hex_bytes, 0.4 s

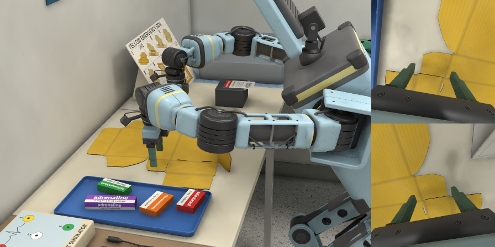R -64 797 1785, -1 100 -7, 17 7 98, 80. L -122 797 1475, 2 100 8, 17 -8 98, 80. Base. Camera 1690, -2 42 91, 100 4 0

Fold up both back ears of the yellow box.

7DF8209438008008004617E2800939800800800454800800800
